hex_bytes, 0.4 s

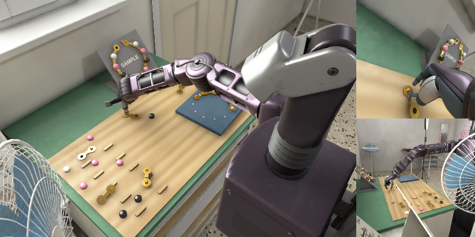R -209 756 792, 0 100 0, -41 0 91, 9, tips 12 24 104, 13 55 105, 5 36 62, -9 34 56, -18 33 50. Base. Camera 793, 0 71 70, 100 0 0

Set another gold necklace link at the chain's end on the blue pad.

7FA813893800800800E848008008008017E8800800800800800800800800800800800800800
